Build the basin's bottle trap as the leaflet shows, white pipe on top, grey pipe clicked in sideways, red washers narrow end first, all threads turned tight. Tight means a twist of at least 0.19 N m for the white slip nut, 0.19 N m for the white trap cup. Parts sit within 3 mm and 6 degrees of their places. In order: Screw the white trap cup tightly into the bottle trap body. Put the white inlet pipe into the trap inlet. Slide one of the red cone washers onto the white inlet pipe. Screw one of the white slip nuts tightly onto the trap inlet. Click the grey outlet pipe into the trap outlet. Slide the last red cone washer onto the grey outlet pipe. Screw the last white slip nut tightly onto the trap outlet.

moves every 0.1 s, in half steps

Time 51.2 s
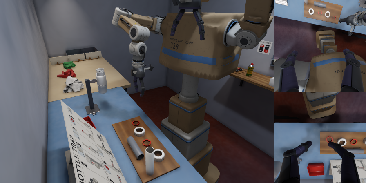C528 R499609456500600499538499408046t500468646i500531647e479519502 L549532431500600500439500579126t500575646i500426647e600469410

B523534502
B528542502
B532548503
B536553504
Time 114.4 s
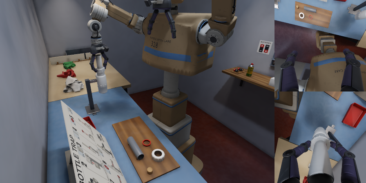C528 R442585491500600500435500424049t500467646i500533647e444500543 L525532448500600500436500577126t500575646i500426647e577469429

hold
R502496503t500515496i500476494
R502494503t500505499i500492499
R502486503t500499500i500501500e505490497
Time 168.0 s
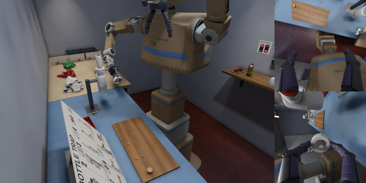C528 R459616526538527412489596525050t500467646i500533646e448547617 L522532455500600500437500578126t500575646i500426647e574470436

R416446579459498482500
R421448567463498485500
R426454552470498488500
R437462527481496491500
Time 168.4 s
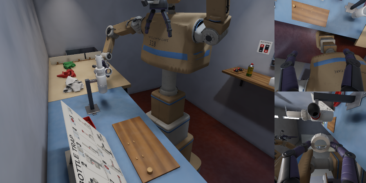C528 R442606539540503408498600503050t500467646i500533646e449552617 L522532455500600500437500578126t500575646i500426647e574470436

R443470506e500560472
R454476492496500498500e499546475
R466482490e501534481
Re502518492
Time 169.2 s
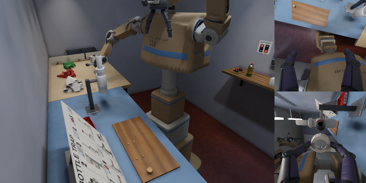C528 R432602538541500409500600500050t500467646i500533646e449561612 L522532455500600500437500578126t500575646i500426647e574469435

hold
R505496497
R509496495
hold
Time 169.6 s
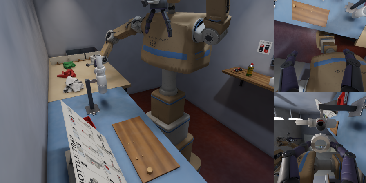C528 R433602538541500409500600500050t500467646i500533646e449561612 L522532455500600500437500578126t500575646i500426647e574469435

R505496497
hold
hold
hold
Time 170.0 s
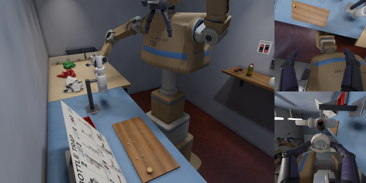C528 R433602538541500409500600500050t500467646i500533646e449561612 L522532455500600500437500578126t500575646i500426647e574469435

hold
hold
R497494495
R487494489
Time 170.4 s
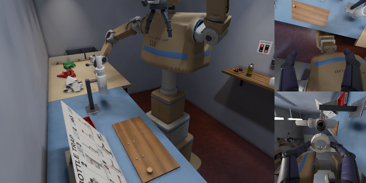C528 R432602537541500409500600500050t500467646i500533646e449561612 L522532455500600500437500578126t500575646i500426647e574469435

R473496481498498501500
R465496476
R465496476
R472496477500500500500
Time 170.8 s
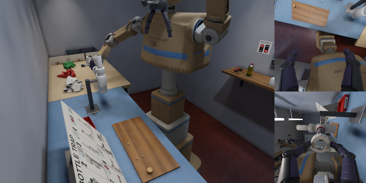C528 R425602533542499409500600499050t500467646i500533646e448567607 L522532455500600500437500578126t500575646i500426647e574469435

R488496479
R502496483
R509496483
R510496485
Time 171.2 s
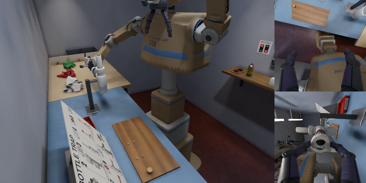C528 R424602530542499409500600499050t500467646i500533646e447567604 L522532455500600500437500578126t500575646i500426647e574469435

R510496482
R513496479499500503500
R515496475495500512500
R518494471487500526500
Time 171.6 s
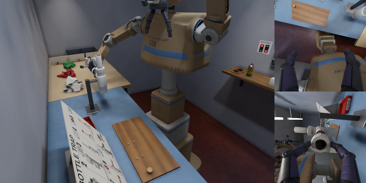C528 R426602526542499409497600498050t500467646i500533646e445566603 L522532455500600500437500578126t500575646i500426647e574469435

R520496467476500551500
R522496462466500573500e482490473
R522496459459500589500e480482474
R524494458456500595500e482480481
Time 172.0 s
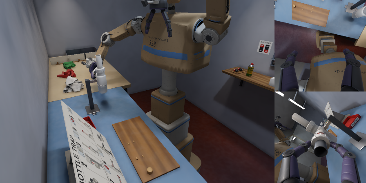C528 R430602517542499409446580475050t500467646i500533646e441563598 L522532455500600500437500578126t500575646i500426647e574469436

R523494461457500592500e483482480
R521496465462500582500
R519496468473500560500
R515494475483500538500
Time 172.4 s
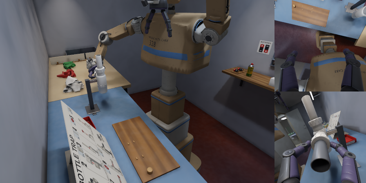C528 R433602510542500409416537461050t500467646i500534646e438560594 L522532455500600500437500578126t500575646i500426647e574470436

R511494484492500518500
R508494490
hold
hold
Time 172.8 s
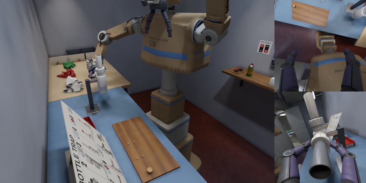C528 R433602509542500409414532460049t500468646i500534646e437559592 L522532455500600500437500578126t500575646i500426647e574470436

R506494499514500469500
R506492499531500433500
R505492497543500408500
R505492497548498396500
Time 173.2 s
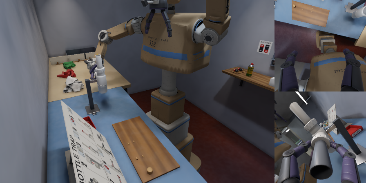C528 R433602509542500409440575473049t500468646i500534646e438558595 L522532455500600500437500578126t500575646i500426647e574470436

R505494497549498390500
R505494497549500390500
R505494497550500392500
R505494497552500391500
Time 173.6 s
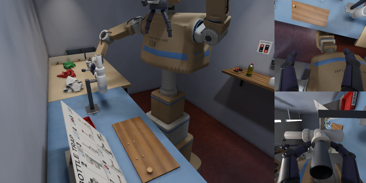C528 R433602509542500409512599505049t500468646i500534646e439559598 L522532455500600500437500578126t500575646i500426647e574470436

R505494497553498388500
R505494497550500387500
R505494497549500390500
R505494497550500392500
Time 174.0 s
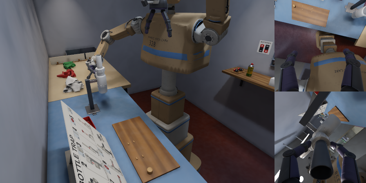C528 R433602508542500409576555535049t500468646i500534646e441560601 L522532455500600500437500578126t500575646i500426647e574470436

R505496497550500392500
R505496497551500389500
R506494499549500390500t500519495i500468489
R506494499549500390500
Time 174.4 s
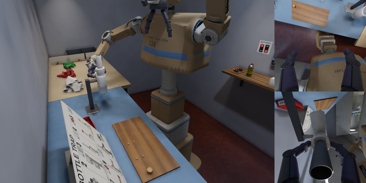C528 R433602508542500409587472540049t500467646i500533646e443561603 L522532455500600500437500578126t500575646i500426647e574470436

R505494497550500392500
R505496497552498391500t500521495i500470491
R505496497553498388500e500504496
R505496497551500389500
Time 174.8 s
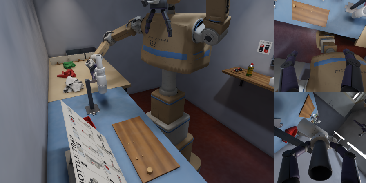C528 R434602508542500409538409518049t500466646i500532646e444562604 L522532455500600500437500578126t500575646i500426647e574470436

R505496497551500389500
R506496499551500389500
R506496499549498390500
R506496499551498389500
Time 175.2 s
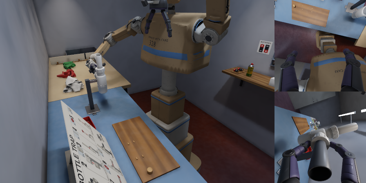C528 R434602508542500409463409483049t500466646i500532646e445564605 L522532455500600500437500578126t500575646i500426647e574470436

R506496499550500392500
R508496498548500396500t500516496i500478494
R508496498534500427500t500506499i500492499
Rt500499500i500501500
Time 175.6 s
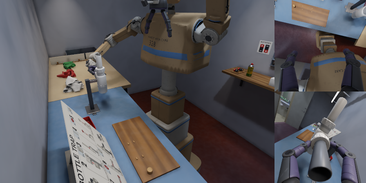C528 R434602508542500409419454463051t500466646i500534646e447566606 L522532455500600500437500578126t500575646i500426647e574470436

R506496499491500519500t500496500i500502500
R503496498471500561500t500495500i500504500
R502498499458500590500
R500498500453500602500
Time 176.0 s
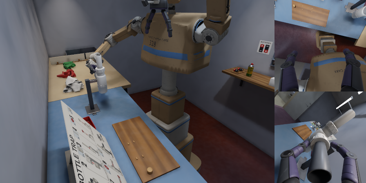C528 R434602508542499409449417477059t500461646i500537646e446565605 L522532455500600500437500578126t500575646i500426647e574470436

R501498502451500610500t500499500i500502500
R503498501449502611500
R504498500448502609500i500501501
R504496500449500611500
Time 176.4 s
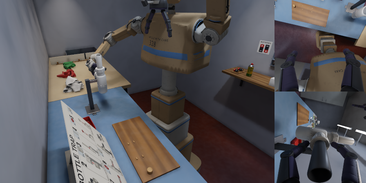C528 R434602508542499409523403511062t500461646i500539646e445564605 L522532455500600500437500578126t500575646i500426647e574470436

R503496501449500611500
R503496501449500611500e488490488
R504498500448500609500
R503496501449502611500
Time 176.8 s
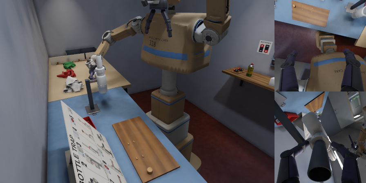C528 R434602508542499409581456538062t500461646i500539647e443561603 L522532455500600500437500578126t500575646i500426647e574470436

R504496500450502608500
R504496500449500611500
R503498498447500612500
R502496499449500611500
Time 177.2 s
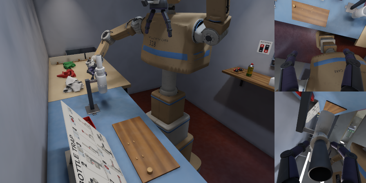C528 R434602508542500409584539539062t500461646i500539647e442560602 L522532455500600500437500578126t500575646i500426647e574470436

R504496500448500609500
R504496500449500611500
R504498500449500611500e490498478
R502496499448502609500
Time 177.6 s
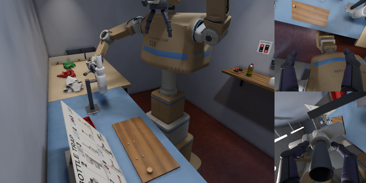C528 R434602508542500409536592517062t500461646i500539647e440559599 L522532455500600500437500578126t500575646i500426647e574470436

R503496498448500609500
R504498500448500609500
R504496500449500611500
R504496500448500609500
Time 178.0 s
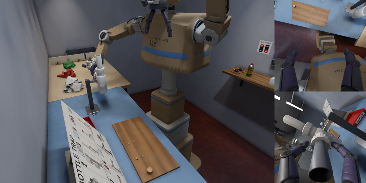C528 R434602508542500409452585478062t500461646i500539647e439559596 L522532455500600500437500578126t500575646i500426647e574470436

R504496500450500608500
R504498500453500602500t500505500i500495500
R504496500467500570500
R504496500482500536500t500505500i500495500
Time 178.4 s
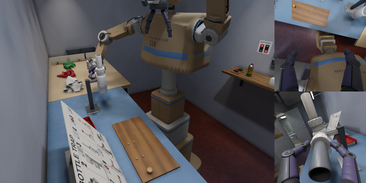C528 R434602508542500409415535461054t500465646i500536647e437559593 L522532455500600500437500578126t500575646i500426647e574470436

Rt500505500i500495500
Rt500505500i500499500
R503494498500500500500t500504499i500493498
Rt500511497i500481495
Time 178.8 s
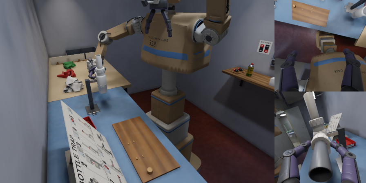C528 R434602508542500409414532460052t500467646i500535647e437559592 L522532455500600500437500578126t500575646i500426647e574470436

R503496498502500496500t500518495i500470491
R504496500516500468500t500520495i500469491
R504496500530500436500t500521494i500469491
R504496500542500410500
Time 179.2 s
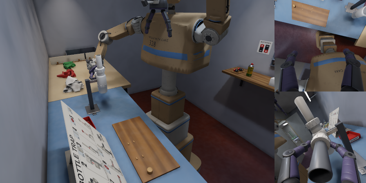C528 R434602508542499409428561466049t500468646i500533646e438559593 L522532455500600500437500578126t500575646i500426647e574470436

R504496500549500397500
R504496500550500392500
R504496500550500392500
R504496500552500391500
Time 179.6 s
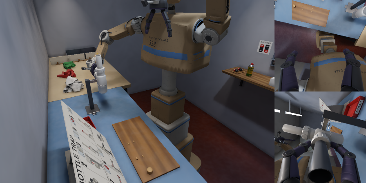C528 R434602508542499409483598491049t500468646i500534646e439559597 L522532455500600500437500578126t500575646i500426647e574470436

R504496500553500388500
R505496501551500389500
R505496501550498392500e503502505
R505496501552498391500
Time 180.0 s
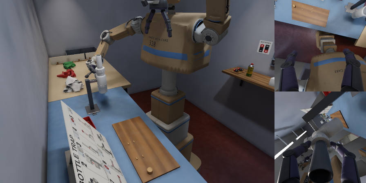C528 R434602508542500409563572529049t500468646i500533646e441560600 L522532455500600500437500578126t500575646i500426647e574470436

R504494500553498388500
R505494501551500389500
R505494501552500391500
R507494500550498392500
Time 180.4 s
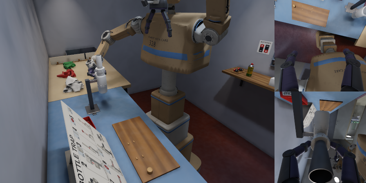C528 R434602508542500409591493542049t500468646i500533646e442561602 L522532455500600500437500578126t500575646i500426647e574470436

R505494501550498392500
R504494500549500390500
R504494500550500392500
R504494500552498391500
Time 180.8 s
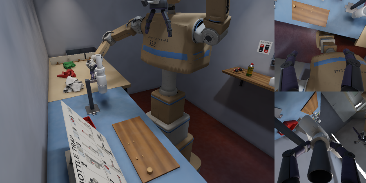C528 R434602508541500409555420525049t500467646i500532646e444562604 L522532455500600500437500578126t500575646i500426647e574470436

R504494500551498389500
R504494500549500390500
R504494500551500389500
R504494500551498389500
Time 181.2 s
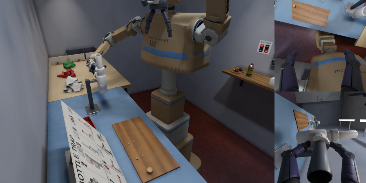C528 R434602508542500409481402491049t500467646i500532646e446564605 L522532455500600500437500578126t500575646i500426647e574470436

R504496500549498390500e501508495
R504496500550500392500
R504496500549500397500t500516496i500478494
R504496500534500427500t500506499i500492499
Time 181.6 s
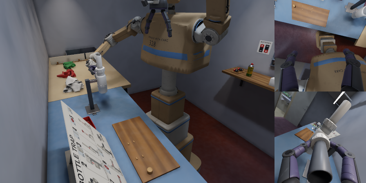C528 R434602507542500409423448464049t500467646i500533646e446566605 L522532455500600500437500578126t500575646i500426647e574469436

Rt500499500i500501500
R504496500491500519500t500496500i500502500
R504496500473500557500t500495500i500504500
R503496501460500586500t500494500i500505500
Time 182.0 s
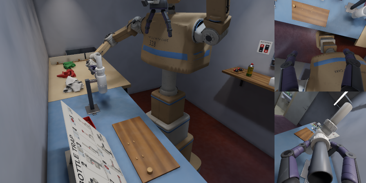C528 R434602507542500409433432469058t500462646i500536647e446566605 L522532455500600500437500578126t500575646i500426647e574469436

R502498499454500599500t500497500i500504500
R502498499452502607500t500499500i500502500
R502496499450502608500
R503496501451500605500
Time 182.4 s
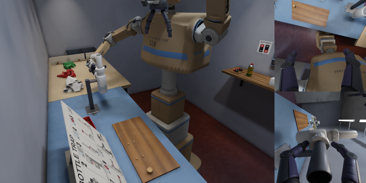C528 R434602507542499409500400501062t500460646i500539647e445564605 L522532455500600500437500578126t500575646i500426647e574470436

R503496501451500605500
R504498500451500605500
R504498500451500605500
R503496501452502607500
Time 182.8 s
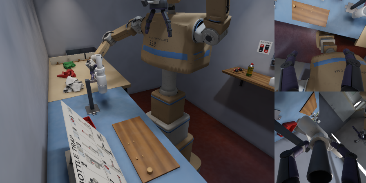C528 R434602507542499409566432532062t500460646i500539647e444563604 L522532455500600500437500578126t500575646i500426647e574470436

R503496501451502605500
R503496501452502607500e487488486
R503498498452500607500
R502496499451500605500
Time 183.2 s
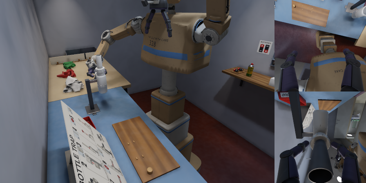C528 R434602507542500409590508542062t500460646i500539647e442560602 L522532455500600500437500578126t500575646i500426647e574470436

R504498500452500604500
R504496500451500605500
R504496500452500604500
R504496500451500605500
